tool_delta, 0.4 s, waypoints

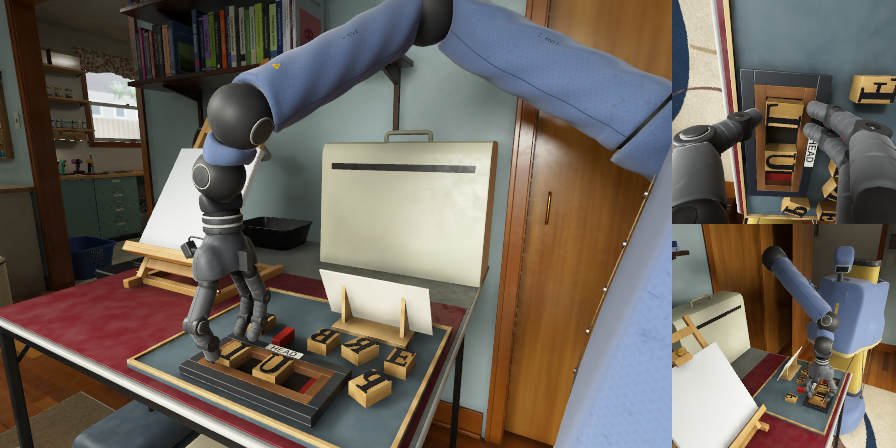R -171 298 544, 1 100 0, 46 -1 89, 54, tips 0 -39 177, 15 37 178, -15 37 178. Base. Camera 361, 0 20 98, 100 0 0

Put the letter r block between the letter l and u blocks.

R469519474518531508517t500492500i500508500m500509500 B500500500
